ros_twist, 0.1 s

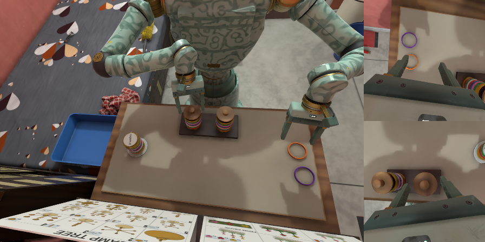R 448 -71 150, 40 10 -91, 23 -97 0, 78. L 542 295 149, 43 -5 -90, -13 -99 0, 78. Base. Camera 829 23 785, -45 -17 -88, -13 98 -12

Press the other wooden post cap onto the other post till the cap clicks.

right_twist: {linear: {x: 0.041, y: -0.094, z: 0.052}, angular: {x: 0.00, y: -0.01, z: -0.04}}
right_gripper: {position: 0.078}
left_twist: {linear: {x: 0.000, y: 0.000, z: 0.000}, angular: {x: 0.00, y: 0.00, z: 0.00}}
left_gripper: {position: 0.078}
cmd_vel: {linear: {x: 0.000, y: 0.000}, angular: {z: 0.00}}
